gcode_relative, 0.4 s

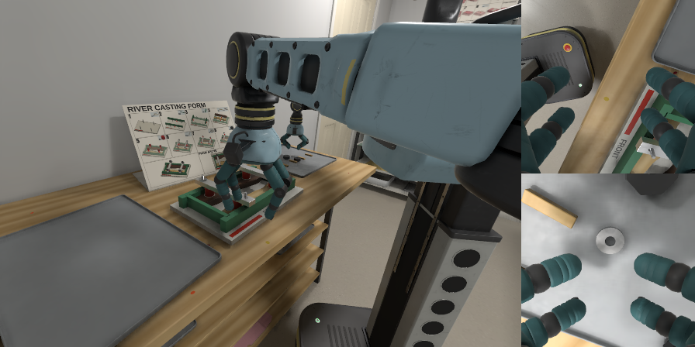R 288 -551 33, 0 0 -100, 100 -8 0, 32, tips 19 -24 109, 19 24 109, -19 24 109, -19 -24 109. L 393 237 172, 0 0 -100, 98 -22 0, 56, tips 19 36 131, 19 -36 131, -19 -36 131, -19 36 131. Base. Camera 351 587 376, 8 -92 -39, -99 -10 4

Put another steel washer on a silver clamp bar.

T1 G91 G1 X1.0 Y-0.3 Z-23.9 A0.0 B0.0 C0.0 S31.5
T2 G91 G1 X0.0 Y0.0 Z0.0 A0.0 B0.0 C0.0 S56.2
